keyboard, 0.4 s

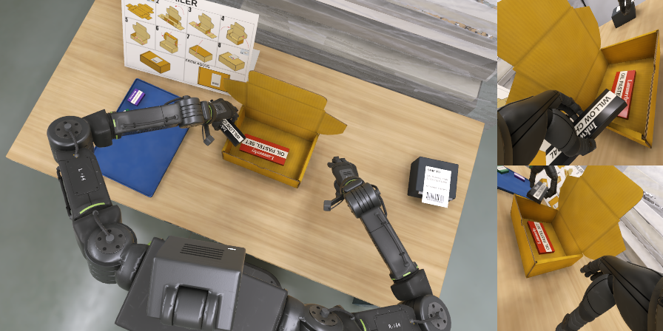R 256 1226 312, 0 100 0, -15 0 99, 81, tips 13 -11 103, 18 89 104, 3 90 106, -11 90 103, -23 85 87. L -57 1245 492, -1 100 -1, -82 -2 -57, 37, tips 13 -13 105, 18 -63 105, 3 -61 105, -11 -60 103, -23 -60 92. Base. Camera 2165, 1 96 28, 100 -1 0

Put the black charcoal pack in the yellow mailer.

L> d59 r3 s21 q16 x15
